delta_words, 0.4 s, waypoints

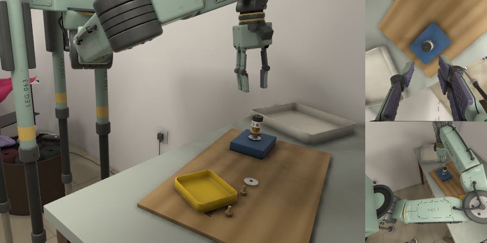R 197 166 774, 17 98 -5, -96 15 -24, 45. Base. Camera 348, 2 35 94, 100 -7 0

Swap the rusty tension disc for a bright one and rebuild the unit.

R right 22 down 18 near 32 tipaway 3 cw 7 tipleft 9 close 3 B500500500
